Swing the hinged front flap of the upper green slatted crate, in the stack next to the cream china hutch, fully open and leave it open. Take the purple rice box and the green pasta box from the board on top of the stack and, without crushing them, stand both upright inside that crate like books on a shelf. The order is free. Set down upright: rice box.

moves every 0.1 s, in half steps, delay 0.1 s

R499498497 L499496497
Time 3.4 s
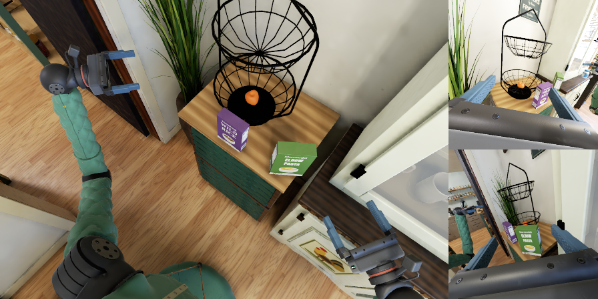C565 R574665285469507595595501531110e601781198 L435659390597507522522508403110e365773343

R499494497 L499492497
R502486496e497490501 L499484497e503490499
R502474496e496478500 L500472496e503478499
R500462496e496466500 L500460496e502466496
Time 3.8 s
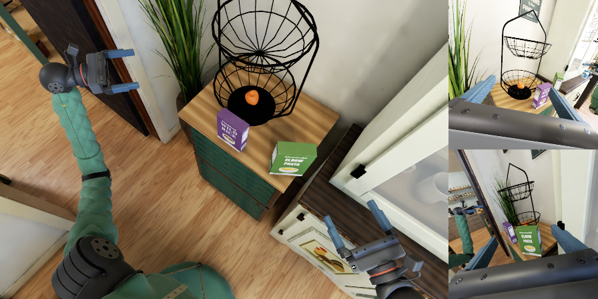C565 R574664285469507595595502531110e602780198 L435657390597507522522507403110e364772343

R499452497e499458502 L500452496e500458500
R499442497e505448507 L501442498e499448506
R500444496e503450506 L501442498e499448506
R500452496e499458502 L499450497e499456502
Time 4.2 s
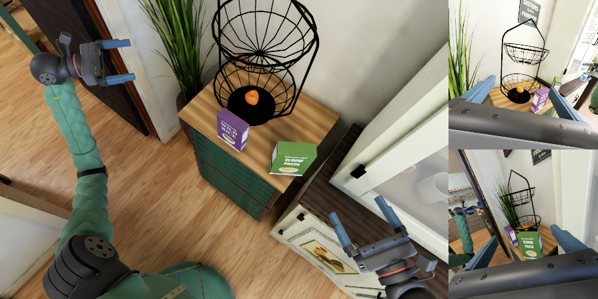C565 R574653285469507595595502531110e602770198 L435647390597507522522508403110e364763344

R502456496e497460501 L500456496e501460498
R501454498e499458502 L500454496e503458499
R499456497e496460500 L502454496e503460499
R500456496e496462500 L499456497e503460499
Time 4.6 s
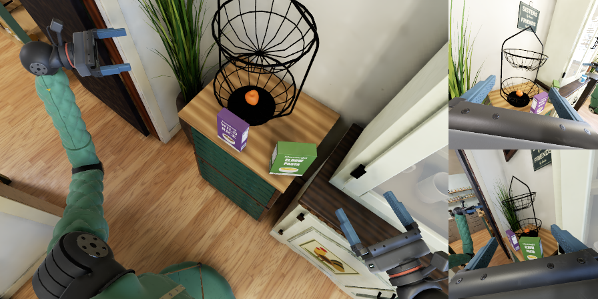C565 R574644285469507595595502531110e603761199 L435637390597507522522508403110e364753344

R500454496e496460503 L499454497e503460499
R500454496e496460503 L499454497e503458499
R499456497e496462500 L502454496e501460498
R501454498e497458501 L500452496e500456500
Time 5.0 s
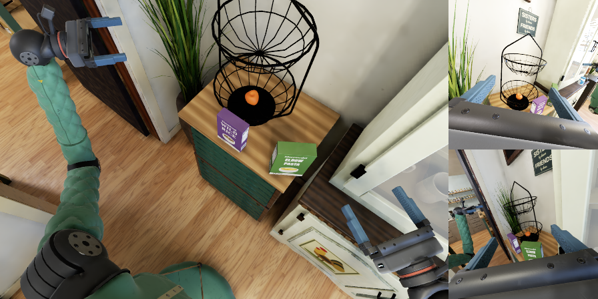C565 R574635285469507595595502531110e603752198 L435629390597507522522508403110e364745344

R502454496e497460501 L500454496e502458501
R500454496e496460503 L500454496e502458501
R500456496e495460502 L501454498e503458499
R499458497e492464498 L499456497e504460497
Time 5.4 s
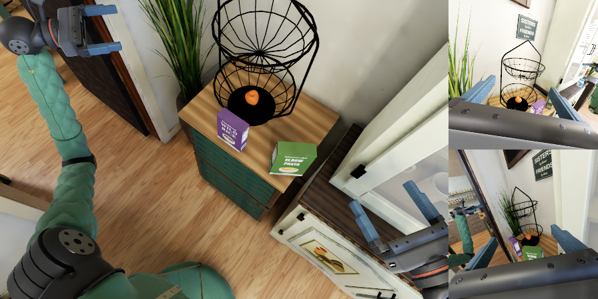C565 R574626285469507595595502531110e603743198 L435620390597507522522508403110e364736344

R500466496e488470493 L500464496e507468492
R500478496e489482496 L500476496e506480494
Re494492499
hold
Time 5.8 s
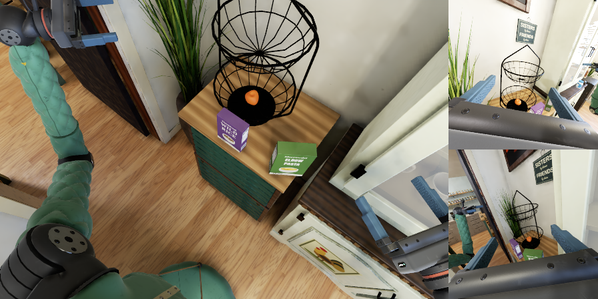C565 R574620285469507595595501531110e601736197 L435614390597507522522508403110e365729343

hold
hold
hold
R500496496 L507512495504496505500
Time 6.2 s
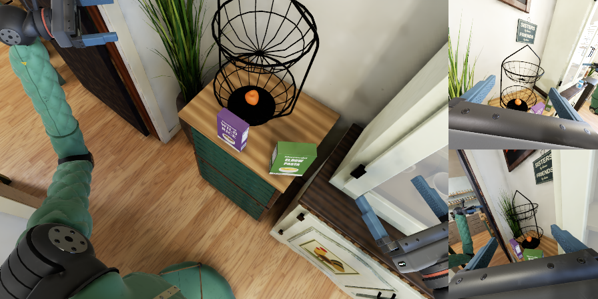C565 R574620285469507595595502531110e601736197 L435614390597507522522508403110e365728343

L515532497508492511500
L523554496514486517500
L529570498516482520500
L533586498519480524500
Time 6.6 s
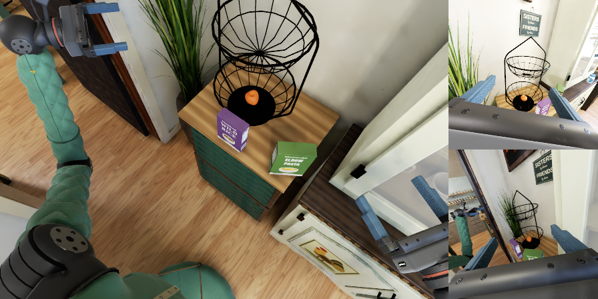C565 R574620285469507595595502531110e601736197 L438623390594513530528517405110e363731339

L533592498520480527500
L531600497522480526500e491548433
L530602496524480527496e497552427
L530608496525480525500
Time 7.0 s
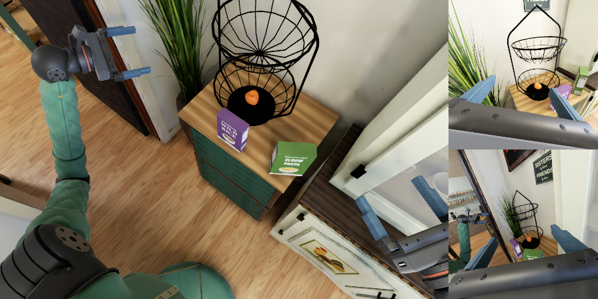C565 R574620285469507595595502531110e602736197 L445643390585524546536536414110e360740327

L526606494525482525491
L524612493524484522500
L522610494524486522494
L518610492523488520500
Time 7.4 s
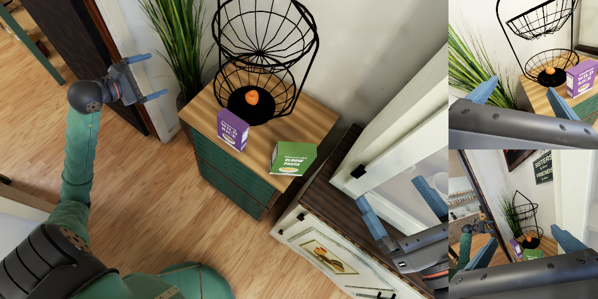C565 R574620285469507595595502531110e601736197 L451666390574528561538557427095e359751307

L516612493524490518495
L514610492525492516500
L513610489525494516495
L511608488524496515500
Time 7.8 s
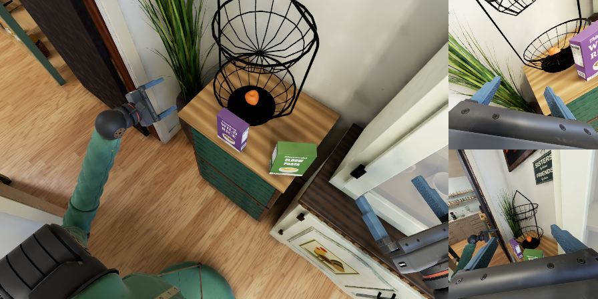C565 R574620285469507595595502531110e601736198 L454690389566525571534574442085e358760282

L509612489523498513495
L507610488521502512500
L506612485522504510495
L506608485520504509500
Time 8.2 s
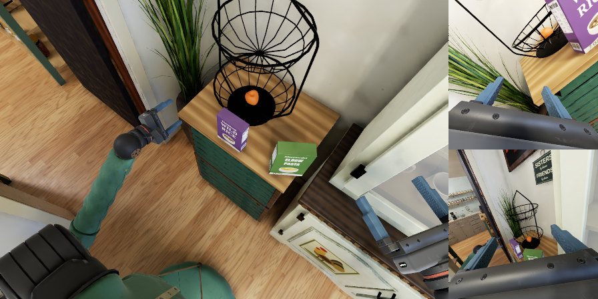C565 R574620285469507595595502531110e601736198 L456713387564519575527585455075e356763258

L507614483520506509494e475486438
L508608482520508509500e481488451
L511612481518508508495e475484466
L512610482517508507500e455474496
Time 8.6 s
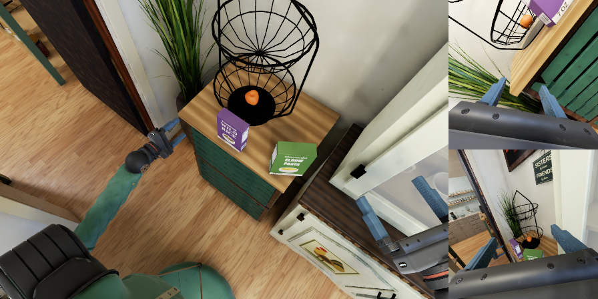C565 R574620285469507595595502531110e601736197 L458737383566512574519593467064e350760244

L513610480517510507495e442468518
L514612478517512507500e440466538
L517608477517512507495
L521606478517512507500
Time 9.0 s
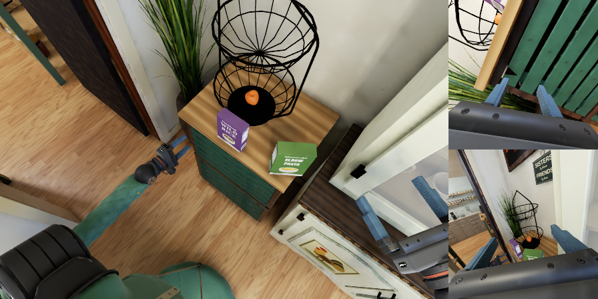C565 R574620285469507595595502531110e601736198 L461761379571506570513597478054e340753245

L524608477515512506496
L526608478514512508500
L529610477514512508500
L532606479512512507500e505494587
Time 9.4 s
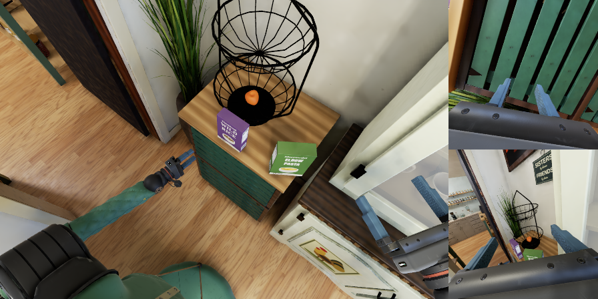C565 R574620285469507595595502531110e601736198 L466784375576502565507599489050e332748259

L536604481512512507500e514496595
L535590487512512507500e526504578
L535580490511510506500e532508570
L533560498506508506500e530506567
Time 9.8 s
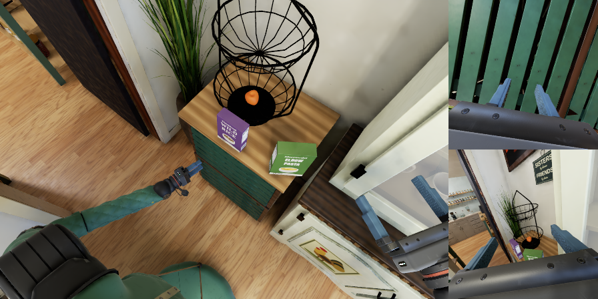C565 R574620285469507595595502531110e601736198 L473805371581499559502600498050e335748276

L530544507504506505500
L527524513
L523508517
L516500516
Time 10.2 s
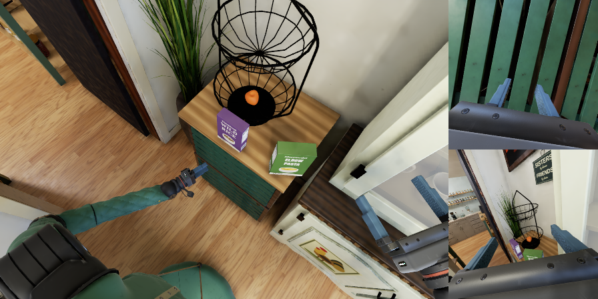C565 R574620285469507595595502531110e602736198 L480814373583499556500600500050e341749286

L511498513
L506496506500502500500
hold
hold
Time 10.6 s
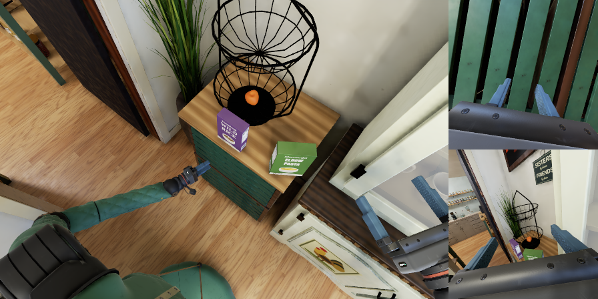C565 R574620285469507595595502531110e602736198 L482814376583500555500600500050e343750289

hold
L500496500
hold
L501494498
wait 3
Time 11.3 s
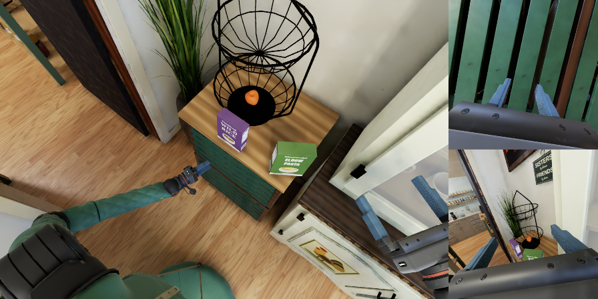C565 R574620285469507595595502531110e602736198 L482814376583500555500600500050e343750289

L507496508
L513494518
L519494524
L517496523
L518496521
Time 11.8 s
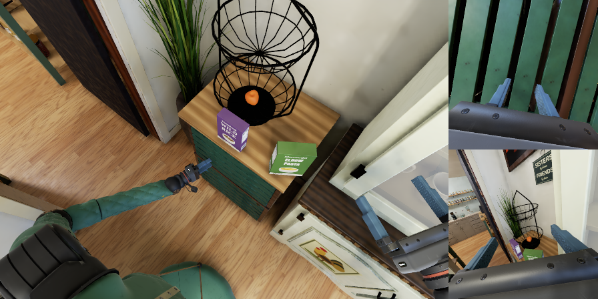C565 R574620285469507595595502531110e602736198 L484813379583500555500600500050e345750291

L518496521
L515496515
L506498506
L502496501
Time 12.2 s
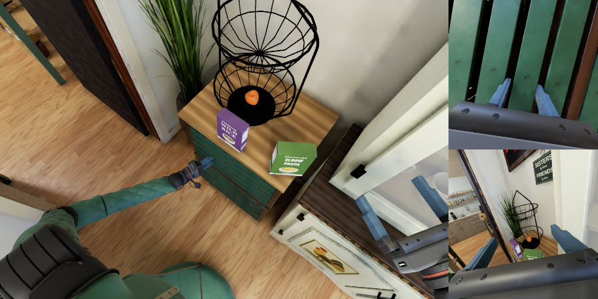C565 R574620285469507595595502531110e602736198 L488813383583500555500600500050e349751294

hold
L501496498500498500460
L501498498500498500460
L501498498500500500460
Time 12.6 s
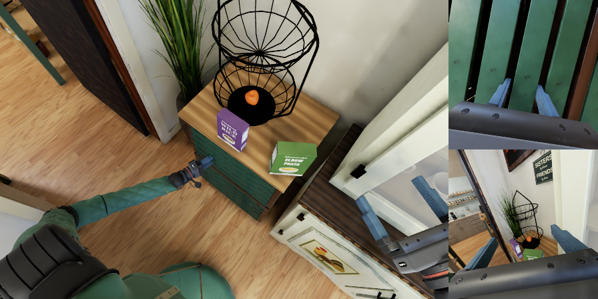C565 R574620285469507595595502531110e602736198 L488813383583500556500600500050e349752294

L500494500500500500460
L500494500500500500490
L500494500500500500490
L500494500500500500490
hold
L494494494498500504500
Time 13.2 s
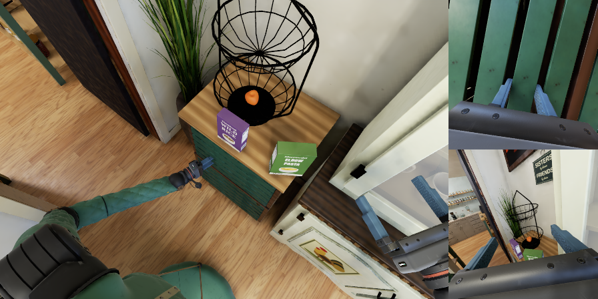C565 R574620285469507595595502531110e602736198 L488814383583500556500600500044e349752294

L483494481492500507500
L471492466486500513500
L460490453480500516500
L451486443478500520500
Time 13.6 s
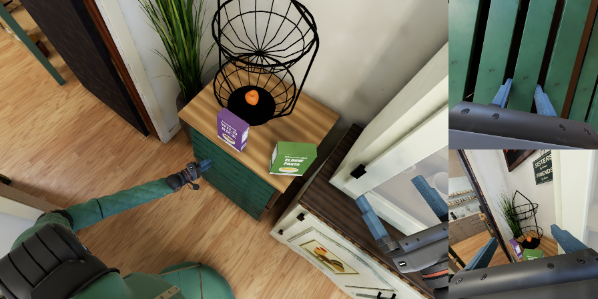C565 R574620285469507595595502531110e602736198 L484814379583509555494600492044e345751290

L445480433474500522500
L443472430473500524500
L443466430471500523500e474500374
L445458431473500524500e480496386
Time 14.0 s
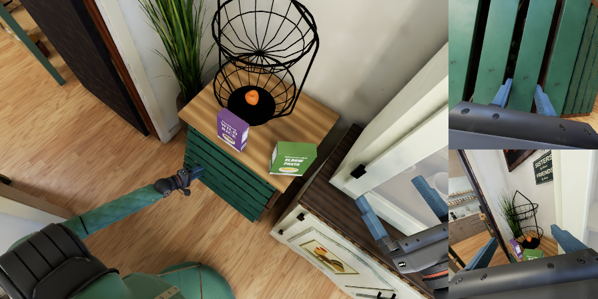C565 R574620285469507595595501531110e602736198 L473811366579535551477593472044e335749271

L444452432473500524500e483492402
L444432432473500524500e481484426
L448426437472500521500
L453424444475502520500
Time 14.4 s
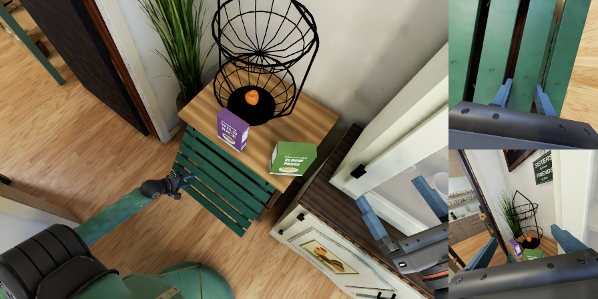C565 R574620285469507595595502531110e602736198 L461802351569560540460578452044e332748248

L459422450475502520500
L462416454475500520500
L466412458472500521500
L469412465472500521500
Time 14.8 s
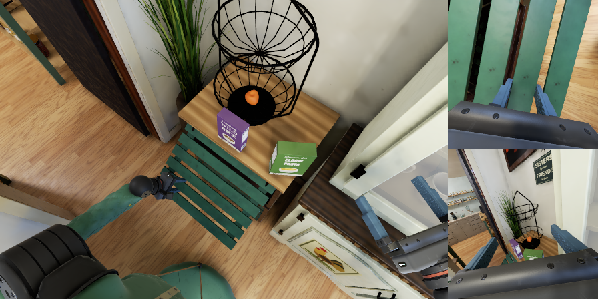C565 R574620285469507595595502531110e602736198 L452788340557579525448557437044e324741246

L473410469475500520500e485484560
L476406473475500520500e491486570
L481402476474500522500e494488586
L485402482475500520500e501488598
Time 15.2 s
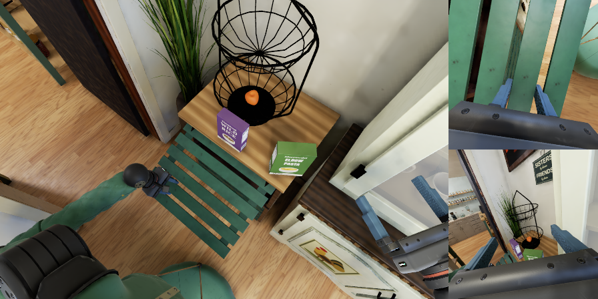C565 R574620285469507595595502531110e601736198 L446772333541591505439532427044e319737258

L489400487474500522500e507492611
L493398492474500522500e517492619
L497400496475500520500e508466639
L500408500478500520500e494436652
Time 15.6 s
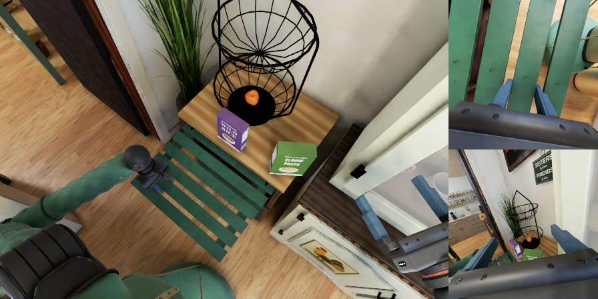C565 R574620285469507595595502531110e601736198 L443753329524596485436504423044e321734280

L503418504481500517500e491422646
L504432505486500513500e492420623
L504446505491500511500e491424600
L503462504496500507500e491440570
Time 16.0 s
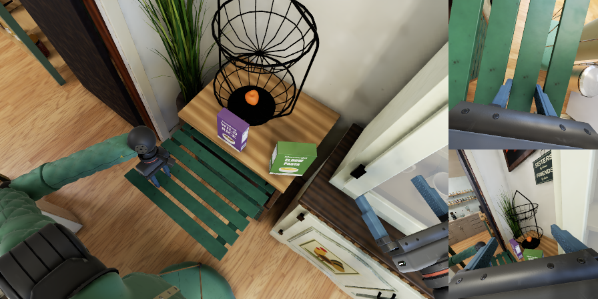C565 R574620286469507595595502531110e601736197 L443740330513594469437483424044e320720308

L503472504e495468538
L502492501499500502510e502484522
L503492499500500500506e504490514
hold
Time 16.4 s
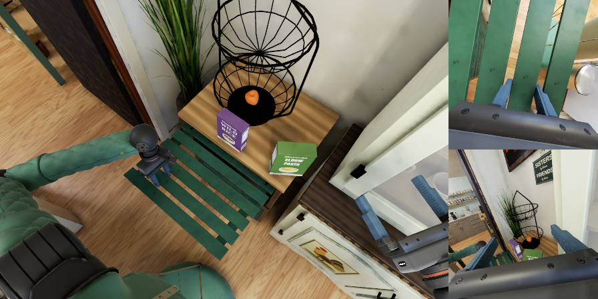C565 R574620285469507595595501531110e602736197 L443739330511594469437482424052e319713315

hold
hold
L498500499
hold
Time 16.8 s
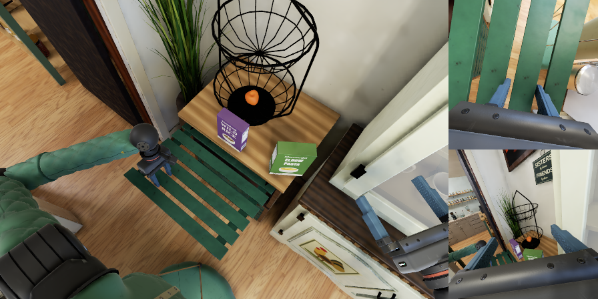C565 R574620285469507595595502531110e601736197 L444739330511594469437482424050e319712316

hold
hold
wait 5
L500496496
hold
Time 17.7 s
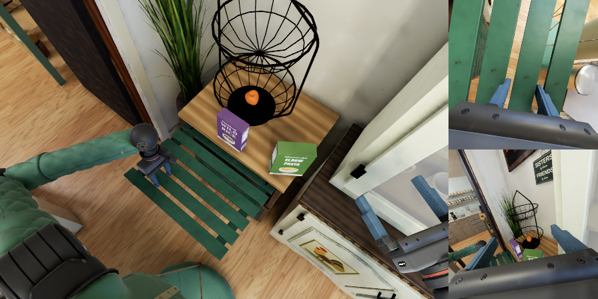C565 R574620285469507595595502531110e601736197 L444739330511594469437482424050e319712316

hold
hold
L502478501e499472531
L507454504e499442556
L518430508501500503500e509418587
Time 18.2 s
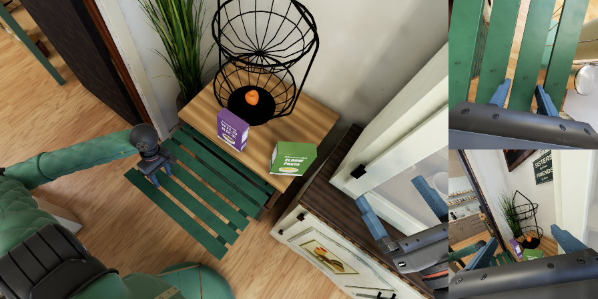C565 R574620285469507595595502531110e602736197 L444737330511594468437482424050e318710318

L528420511501498503500e524420593
L533424511502498505500
L536434509502498505500
L537444507502498505500
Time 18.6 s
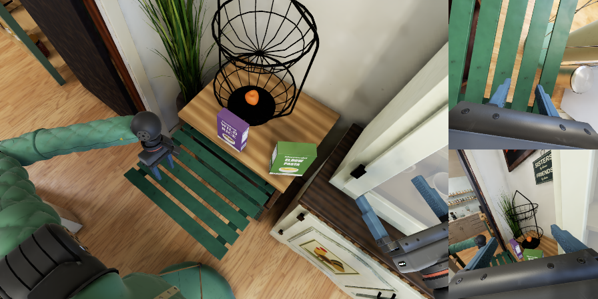C565 R574620285469507595595502531110e601736197 L449723332508595470438481424050e322695335

L539444508502496505500
L542444507502496505500
L546444507504496505500
L548446508504496505500
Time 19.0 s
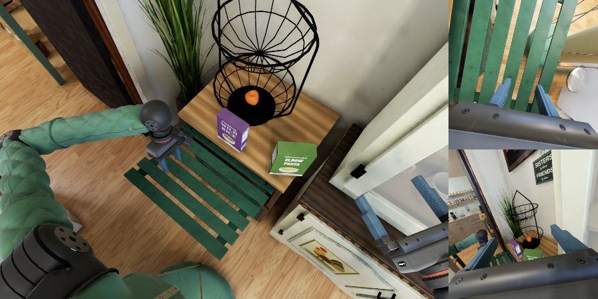C565 R574620285469507595595502531110e602736197 L457712334505596471441479422050e336699345

L548444508503496506500
L552442508503496506500
L552444508503496506500e592492557
L555444508503494504500e581464560
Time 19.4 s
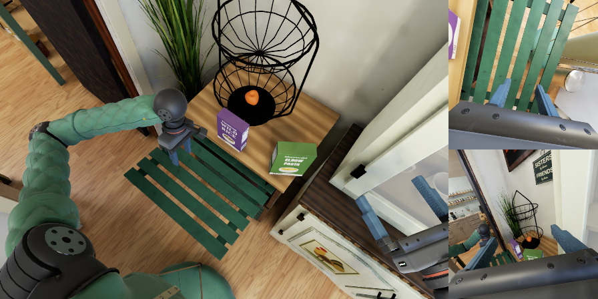C565 R574620285469507595595502531110e602736197 L467701337502596474444479420050e354704356

L555444508503494504500e572450560
L560442508503492504504e578450557
L570438509505490503500e590448556
L578436508504490500506e593452551
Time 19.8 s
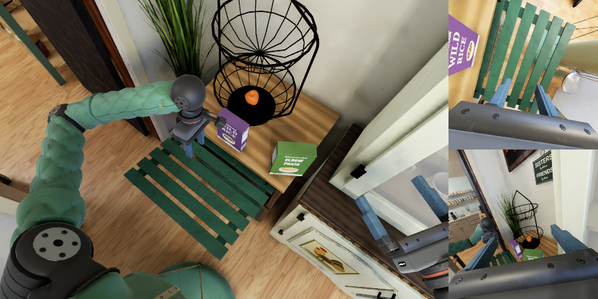C565 R574620285469507595595502531110e602735197 L479689339499597476448479417050e370695368

L587436507505488496500e602464543
L595438506505484491503e600472534
L605450503502480483500e577454531
L606464499503478474500e539436528
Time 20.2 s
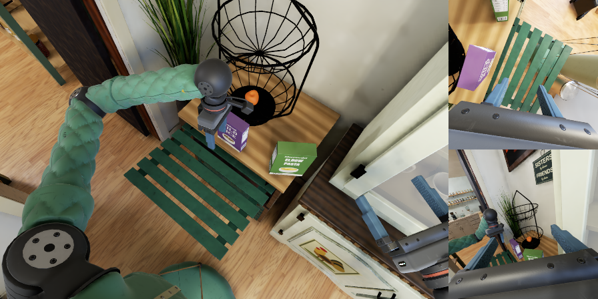C565 R574620285469507595595502531110e602735198 L497677341503598479456482412059e390686378

L597482498502480467500e510444519
L586496497500482463505e503480506
L576506494498482462500e500518496
R498498499 L572512494496482461500
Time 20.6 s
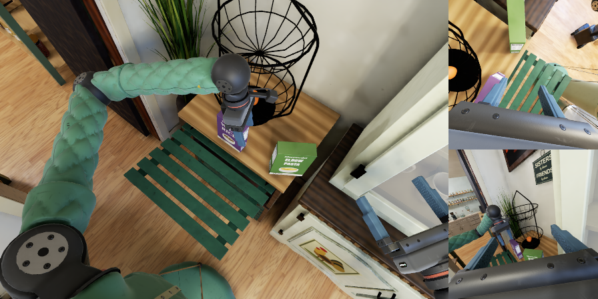C565 R574620285469507595595502531110e602735197 L518673341525595482466491406064e395675382

L566516493497484460500
L564520492497484460505
L559520492499484461500
L555520491499486461500
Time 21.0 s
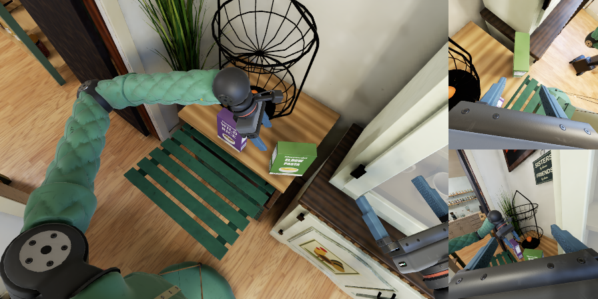C565 R574620285469507595595502531110e602735197 L532676340551585484476496403069e395683379

L552522492497486460500
L550524493498486462500
L542522494498488467500
L533518493498490471500
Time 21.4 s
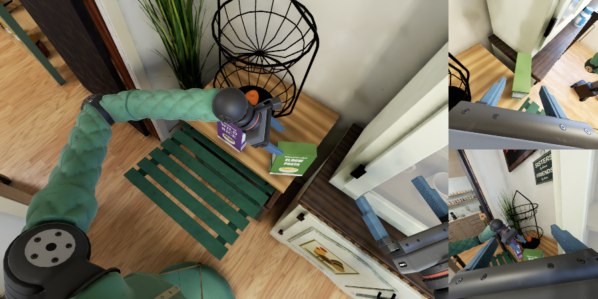C565 R574620285469507595595502531110e602735197 L544681339573568489485500401069e394696374

L525512496498492478500
L516506495499494486500
hold
L502500496
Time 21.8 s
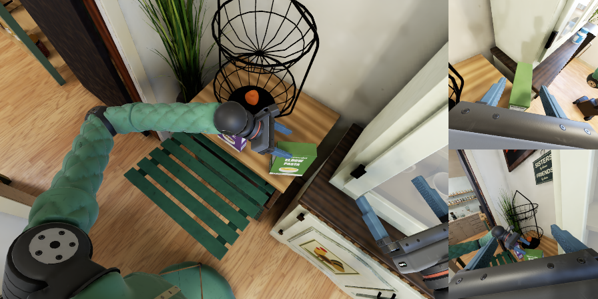C565 R574620285469507595595502531110e602735197 L550684338583556493491500400069e393705370

L498498499501500498500
hold
hold
L501514498500500500497
